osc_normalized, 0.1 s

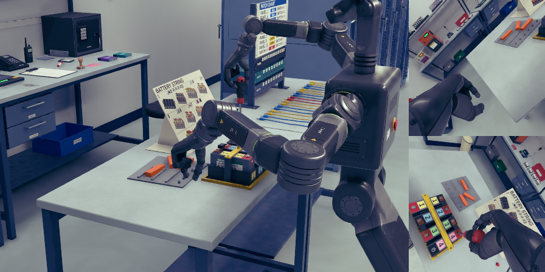R 496 -291 308, -27 -14 -95, 85 44 -31, 28, tips 15 27 124, 24 69 125, 6 71 125, -10 40 63, -21 39 57. L 366 371 201, 0 0 -100, -99 17 0, 6, tips 16 -32 124, 16 -62 126, 6 -43 74, -10 -40 66, -22 -39 59. Base. Camera -306 1658 792, 42 -85 -31, -90 -44 0

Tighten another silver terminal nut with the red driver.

[0.008, -0.001, 0.000, 0.001, -0.002, -0.332, 0.74, 0.000, 0.000, 0.000, 0.000, 0.000, 0.000, 0.000, 0.000, 0.000, 0.000, 0.000, 0.000, 0.000, 0.000, 0.000, 0.000, 0.000, 0.000, 0.000, 0.000, 0.000, 0.87, 0.000, 0.000, 0.000, 0.000, 0.000, 0.000, 0.000, 0.000, 0.000, 0.000, 0.000, 0.000, 0.000, 0.000, 0.000, 0.000, 0.000, 0.000]
